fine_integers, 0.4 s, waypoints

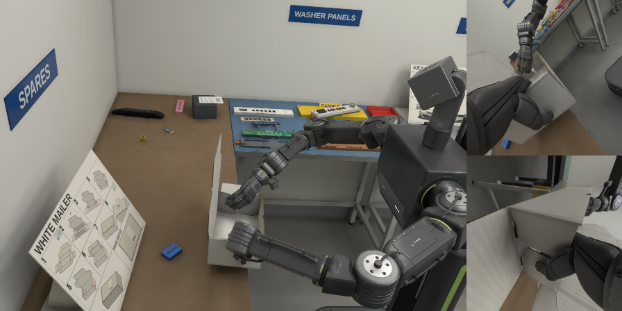R 583 -137 847, 80 -10 -59, 12 99 0, 0, tips 17 36 102, 19 48 104, 7 44 102, -10 64 102, -23 65 91. L 567 144 875, -1 -10 -100, 12 99 -10, 13, tips 13 -28 103, 18 -53 104, 4 -54 104, -11 -54 102, -24 -58 91. Base. Camera 715 997 1709, -9 -85 -51, -99 6 8
58345,-13702,84718,1310,21980,-708,0,1670,3617,10169,1860,4758,10357,707,4449,10210,-1047,6408,10223,-2340,6538,9146,56720,14360,87528,-1833,-31289,1538,1292,1269,-2759,10282,1789,-5250,10436,371,-5372,10404,-1084,-5399,10205,-2376,-5788,9126,0,0,0

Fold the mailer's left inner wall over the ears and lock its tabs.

58309,-13657,84555,1319,21993,-730,0,2096,5430,9241,1769,4110,10109,468,3341,9539,-1042,6391,10220,-2335,6573,9152,57009,16994,90196,-1734,-31239,1658,4623,1268,-979,10449,1791,-6795,10520,370,-6772,10504,-1084,-6799,10205,-2276,-7088,9126,-6,-10,8
